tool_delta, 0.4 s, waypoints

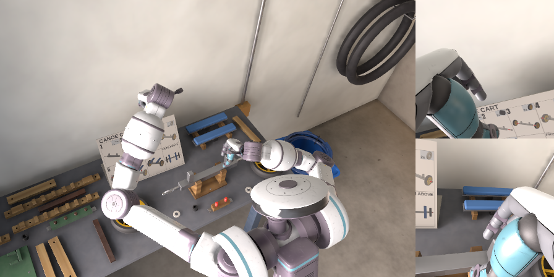R 201 1523 1116, -32 95 -4, -8 1 100, 32, tips 21 20 153, 22 90 155, 8 54 93. L -161 1281 1178, 2 100 6, 69 3 -72, 29, tips 21 -23 154, 22 -90 155, 8 -55 93. Base. Camera 1758, 6 77 63, 100 -8 0

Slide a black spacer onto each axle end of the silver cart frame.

R553399589490495529495t500505500i500500500m500500500 L368489567502504481497t500498500i500501500m500500499 B500500500
